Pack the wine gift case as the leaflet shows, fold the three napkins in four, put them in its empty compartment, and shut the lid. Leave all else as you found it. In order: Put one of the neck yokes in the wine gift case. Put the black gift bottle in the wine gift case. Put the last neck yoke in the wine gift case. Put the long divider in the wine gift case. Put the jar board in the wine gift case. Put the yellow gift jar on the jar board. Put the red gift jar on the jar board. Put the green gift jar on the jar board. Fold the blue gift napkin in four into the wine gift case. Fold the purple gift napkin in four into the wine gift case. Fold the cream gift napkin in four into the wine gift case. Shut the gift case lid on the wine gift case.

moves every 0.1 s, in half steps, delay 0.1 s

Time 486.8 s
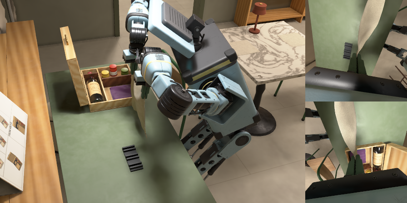C539 R482735598489599506408492462002e493670671 L498735548487599496595513530002e525682476

hold
hold
hold
hold
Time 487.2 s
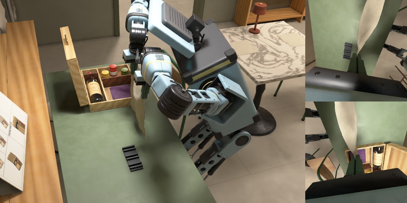C539 R482735598489599506408492462002e493670671 L498735548487599496595513530002e525682476

hold
hold
hold
hold
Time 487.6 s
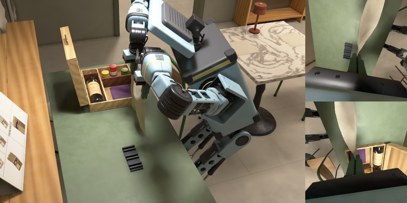C539 R482735598489599506408492462002e493670671 L498735548487599496595513530002e525682476

hold
hold
hold
hold
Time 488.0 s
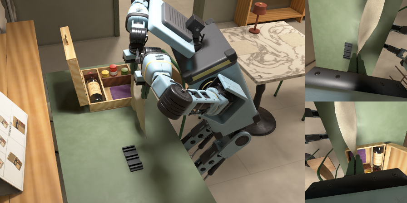C539 R482735598489599506408492462002e493670671 L498735548487599496595513530002e525682476

hold
hold
hold
R494510502 L498504496
R488522504 L492508492
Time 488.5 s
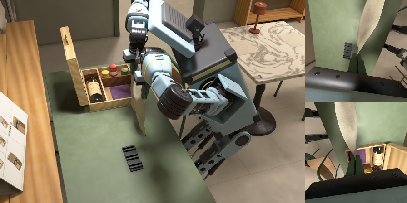C539 R482735598489599506408492462002e493670671 L498735548487599496595514529002e525682475

R478532500 L480518490498500502500
R468534492498500502500 L468526488498500506500
R460534487498500504500 L460530487498500506500
R456532485 L458530485498500506500e494514496
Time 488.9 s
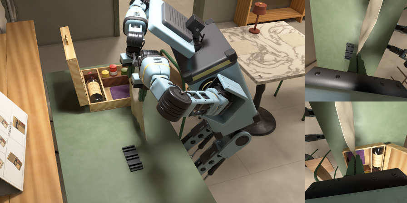C539 R476742597488599505408491462002e489674669 L493740546485599495594516529002e523685475

R456530485498500504500 L456530487498500508500e494512498
R456530487498500504500 L456530487498500508500
R458528487498500504500 L456530487498500508500
R458530485500500504500 L456530485498500508500
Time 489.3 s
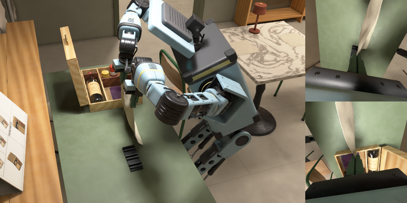C539 R467748594485599504408488462002e486679666 L483746543480598494593521529002e521689474

R458532487500500504500 L458532485498500508500
R460534487500500506500 L460532487498500508500
R462536487502500506500 L460534489496500508500
R462536487504500504500 L462538489496500506500e488516504
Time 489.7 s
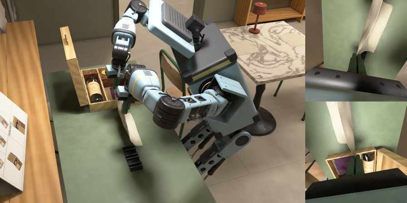C539 R458756591482598505409485462002e482683661 L474753540475596492592526529002e519694474

R462536489502502504500 L462536489498500508500e490514504
R462536489502502506500 L462536489498500508500e492516500
R462536487504500506500 L462536487498500506500
R462536487504500504500 L462536487498500506500
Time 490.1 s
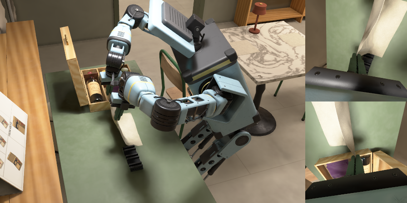C539 R449764589479597508409483463002e480689654 L465762538470595491591531528002e517698475

R460534487504502506500 L460534487498500506500
R462534489504502506500 L460534489
R462534487504500506500 L460534487498500504500
R460534487504500506500 L462534487
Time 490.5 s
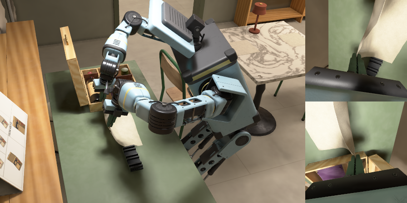C539 R440771586476596511409482463002e478695647 L456769535467594489590534528002e514703476

R464528489504500504500 L466528488500500504500
R472522490502502504500 L470522490500500504500
R478518492502500504500 L476516492e494504506
R484514496502500502500 L484512496
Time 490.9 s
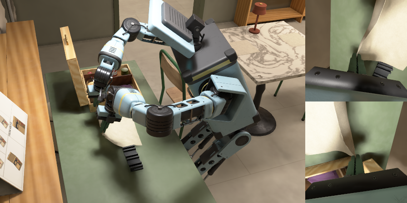C539 R433777584473595514409480463002e477700642 L449775532465593489589536528002e512706478

R492506498 L492506498500502502500
hold
hold
hold
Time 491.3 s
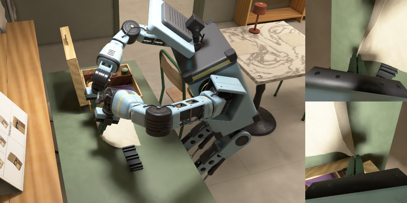C539 R431778583473595515410480463002e477701641 L447776532464593489589537527002e512706478

R500500500
R502500500 L502498502
R514496502e504486508 L512496502
R526494506498498498500e502482512 L524494504
R540492509496496496500e502478526 L538492507
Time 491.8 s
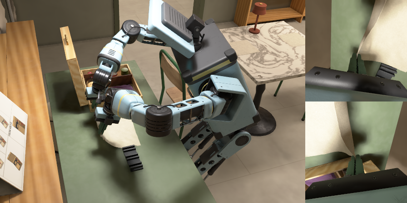C539 R433778584473595514410480462002e477698642 L449776532464593489589537527002e513706477

R548492509494496494500 L544492509
R550494509494496494500 L546498509
R548498509496496494500 L544500507
R544500507496496496500 L544500505
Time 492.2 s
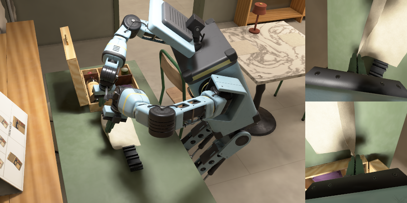C539 R444777586476597510410481460002e478695649 L459775534464593489589537527002e515704474

R540506505498498496500 L542504505
R538518505 L540518507
R536530505 L538534505e500510498
R534536506 L536538505e496512500
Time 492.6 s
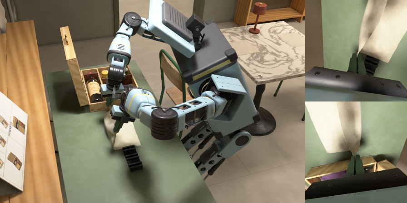C539 R453779587478597508410483459002e478694651 L468777535464593489589537527002e517706472

R532536506 L534536508
R532532506 L534536508
R532532508 L534536508
R532532510 L534536510
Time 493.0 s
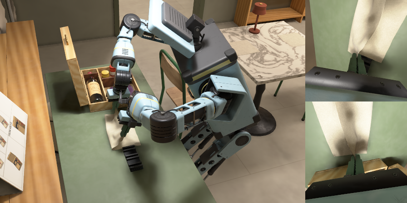C539 R460787588478597508410483459002e477697651 L476786537464593489589537527002e516710472

R532530510 L534534510
R528526510 L530530510
R526522506 L524524508
R522516502500498498500e486562528 L518518506e496508502
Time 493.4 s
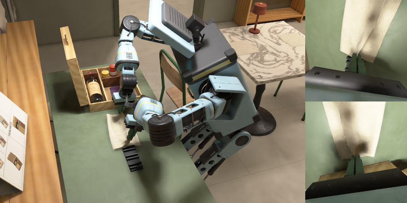C539 R467793590478597508410483459002e476699650 L483793539464593490589537527002e514715473

R514508504500500500500e483602552 L514510504e494502508
R500504508e491570540 L506506504
R498502504 L502502500498498500500
hold
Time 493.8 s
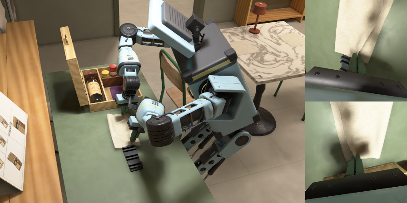C539 R469795591478597508410483459002e474713657 L485795540465593489589537527002e514715474

L500500500
hold
hold
R502502502500498500500 L502502500
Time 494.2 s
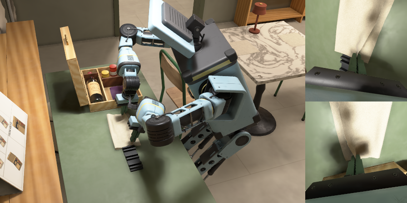C539 R469795591478597508410483459002e474713657 L485795539464593488589537528002e513715474

R504502502500496498500 L506504500
R506504504502496496500 L510506502
R506506506502494496500 L510508502
R508508504502494498500 L510508504
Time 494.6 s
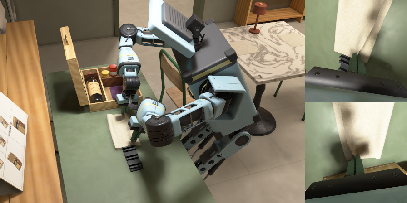C539 R470796591480598508411485457002e474714658 L487796540465593488589537528002e513716475

R508506504502496498500 L510508504
R506506502 L508506502
L504504500
hold
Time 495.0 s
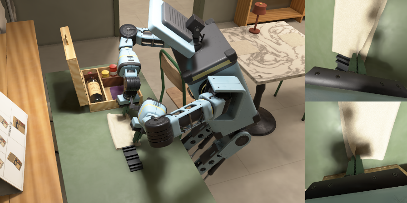C539 R471797592481598509412487454002e474714658 L489797540465593489589537528002e513717475

R500500500
hold
hold
R500498500500500500509 L500498500500500500510
R502496500500500500518 L500496500500500500518
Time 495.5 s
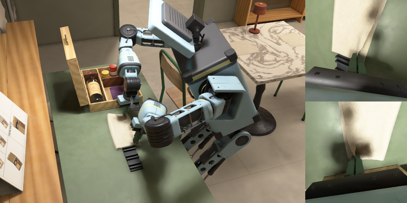C539 R471797592481598509412487454006e474714658 L489797540465593489589537528011e513717475

R502496500 L502496500
R502496502 L504496502
R506492502 L506492502
R510486504 L510486504
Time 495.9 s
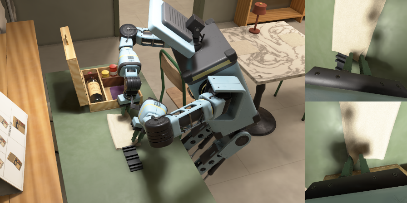C539 R472796592481598509412487454020e474714658 L489796540465593489589537528020e513717475

R512478504 L512478504
R510472504500500500506 L512472506502500500505
R504472496498494498500 L508476508506494502500
R498474486496486498506 L502482510510488502505
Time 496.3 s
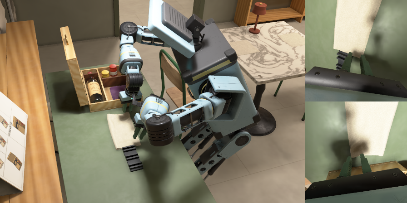C539 R474790592481598508413487453026e475711660 L492791542464593490588537530025e514714474

R492474478496478496500 L500480514514482502500
R490476472498474494500 L500476520518478504500
R488484472498470494500e500490490 L498482522520474504500e500496502
R490492474500468492500 L496488522518470504503e494504504
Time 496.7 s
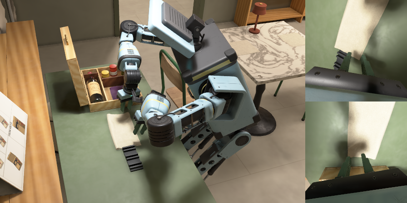C539 R472785587483599502423488437032e475709659 L492786546463593496581534549030e514714474

R490500474500468492500 L494494520514468504500e488510510
R490504474500468492503 L492500518512466502500
R490502474500468492500 L492504518512466502500
R490502472500468492500 L492506518512466502500
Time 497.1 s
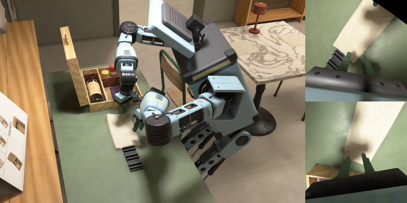C539 R470785581489599499441493420035e474710656 L490786550463593495564529571033e511717477

R490502474502468492500 L492506520512466502500
R490502474502468492500 L492504520512466502503
R490502474500468492500 L490504520512466504500
R490502474500470492500 L490506518510468504500e484512522
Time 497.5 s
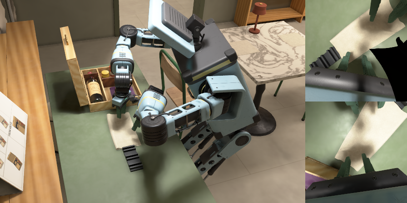C539 R467786575496600499462497408035e474713651 L488787554462592494543523587036e508721482

R488504474500468492500 L492506520510468502500
R490502476500468492500 L492504518510466502500
R490502474500468492500 L492506518512466502500
R490502474500468492503 L492506518512466502500
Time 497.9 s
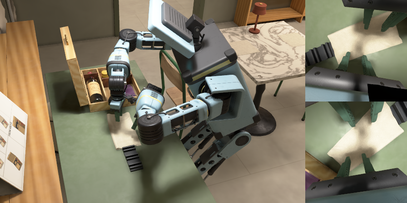C539 R465786570503600499485500401035e474716645 L487788558463592492518516597036e505725487

R490502474500470492500 L492504520512466504500
R488502474500468492500 L492506520512466504500
R488502476500468492500 L492506520512468502500e490512524
R490502476500468492500 L492506518510466502500
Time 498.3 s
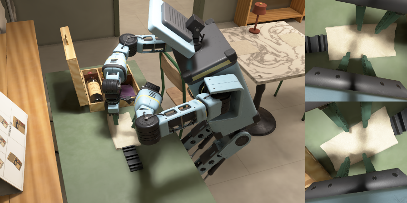C539 R462787564509600501509500400038e475719637 L485789563463593491492507599036e503729491

R492502478500472494500 L494504516510470502500
R494502482500478494500 L494504514508476502503
R494502486500484496500 L496502510506482502500
R494502490500488498500 L498502508504488502500
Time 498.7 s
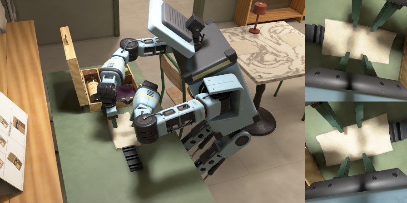C539 R460787560513599504527500404038e477721631 L484790566464593489473501596039e501732495

L498502504502494500500
R500498498500498500500
hold
hold
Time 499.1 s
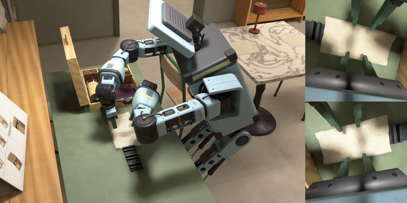C539 R460787560514599504530500405038e477721629 L483790566464593489470500595039e501733496

R498508500 L502504500
R496514500500502500500 L502510502500502500500
R496522502 L500516502
R496526502500504500500 L500518502500504500500
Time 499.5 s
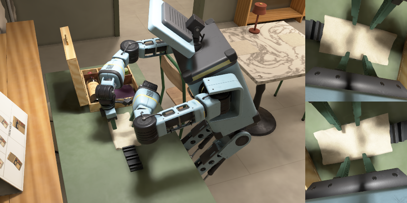C539 R459790560514599504529500404038e477723629 L484792567464593489471500596039e501734496

R496528502 L502520500500504500500
R494528500500504500500 L502520500500504500500
R496526500 L500518500
R500524500 L500516500
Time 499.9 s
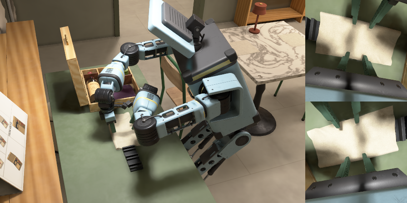C539 R458796560514599504526500404038e478727629 L484797567464593490474500597039e502736495

R500516500 L500512500
R500512500 L500510500
hold
hold
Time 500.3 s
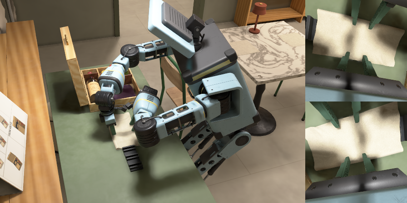C539 R458799560514599504526500404038e478728628 L484799567464593490474500597039e502738495

hold
R500502500 L502500502
L506500502
R500504500 L504504502
R500506500 L502506500
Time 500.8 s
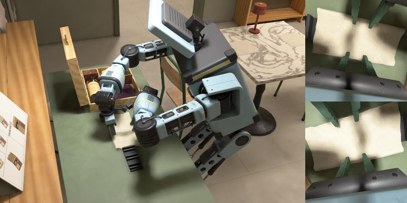C539 R458799560514599504526500404038e478728628 L485799567464593490474500597039e502738496

L500504500
L500504500500500500497
hold
hold
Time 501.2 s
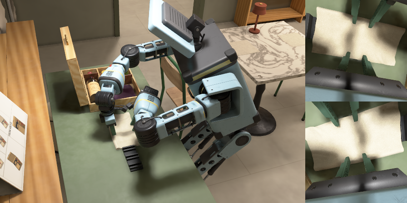C539 R458799560514599504526500404038e478728628 L485799567464593490474500597036e502738496

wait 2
R498506500500500500490 L498504500500500500494
R498506502500500500490 L498504500500500500490
R498506502500500500490 L498504502500500500493
R500506502500500500490 L498504502500500498490
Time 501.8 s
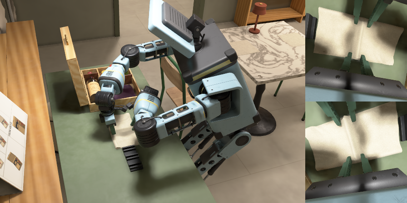C539 R458799560513599504526500404027e478728628 L485799567463593490474500597023e502738496

R500506504 L498504502
R498506504500500500493 L498504502500500500496e498494502
R498506504
R498506504500500498494 L498504502500500500494
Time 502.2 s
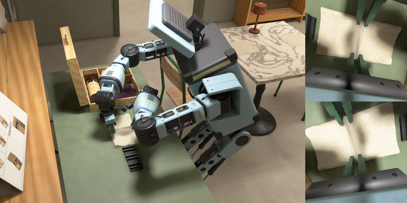C539 R458799561513599504526500404012e478728629 L484799568464593490474500597012e502737497

R498506504500500498494 L500504502500500500494
R500506504 L500504502
R498506504 L500504502
R498506504500502500495 L498504504
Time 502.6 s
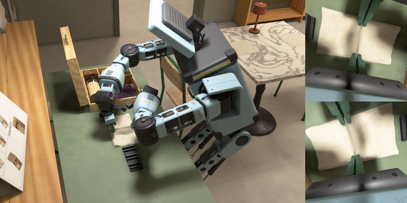C539 R458799561514599503526500404003e478728629 L484799568463592490474500597004e501737497

hold
R498506504502500500500
hold
hold
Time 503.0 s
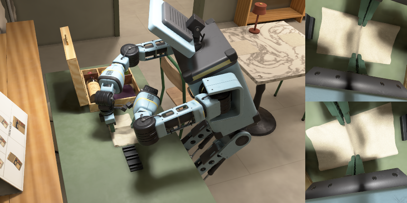C539 R458799561513599504526500403002e478728629 L484799569463592490474500597004e501738498

hold
R498496504 L500494500
R498484504 L500482500
R498466502 L500466500
R500456500 L500456502
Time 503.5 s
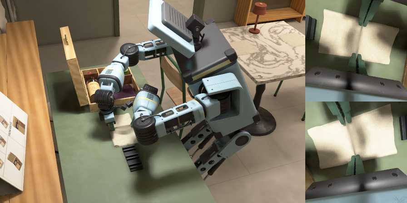C539 R458795562514599504526500403002e477726630 L484795569464593490474500597004e501736497

R500452502 L500452502
R500452502 L500452502e494470498
R500452502 L500454502500502500500e496470496
R500454502500502500500 L500454500e498474496
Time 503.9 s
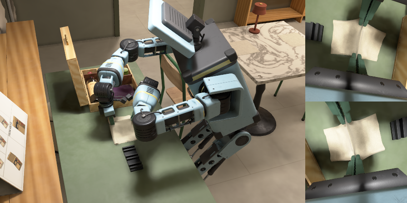C539 R458785562514599504526500403002e477720632 L484785569463593491475500597004e500730497

R498452502 L500452500e496470500
R500454504500502500500 L500454502500502498500
R500452504500502500500e500468506 L500452502
R500454502 L500454502
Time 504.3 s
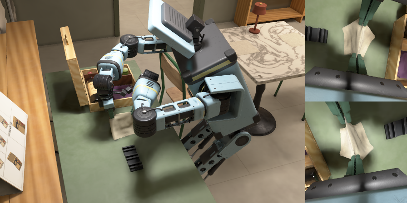C539 R458774563513599503524500403002e476714633 L484774569464593491476500597004e499723497

R500460502 L500460502500502500500
R500466502 L500466500e500464500
R500474502500502500500 L500474500e502456498
R498482502 L500482502e502464498
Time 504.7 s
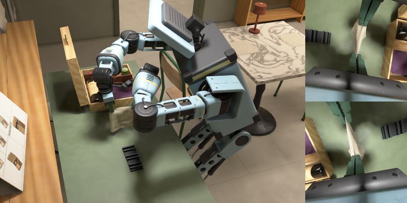C539 R458767563513599503523500403002e477710634 L484766569464593491477500597004e499716497

R498490502 L500490502e500484500
R500500500
hold
hold
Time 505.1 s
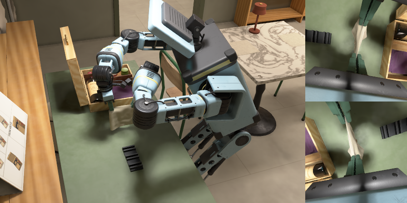C539 R458765563513599503523500403002e477709634 L484765570464593491477500597004e499714497

hold
hold
hold
hold
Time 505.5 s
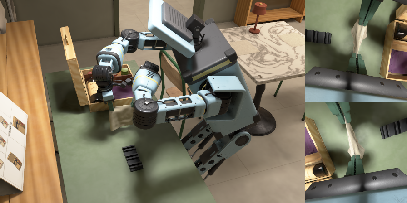C539 R458765563513599503523500403002e477709634 L484765570464593491477500597004e499714497

hold
hold
hold
hold
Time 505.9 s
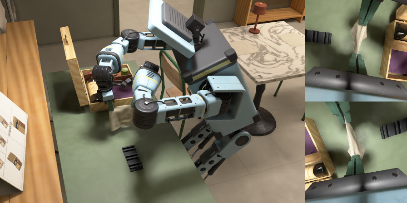C539 R458765563513599503523500403002e477709634 L484765570464593491477500597004e499714497

hold
hold
hold
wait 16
R500492510500508500500 L502492502500508500500
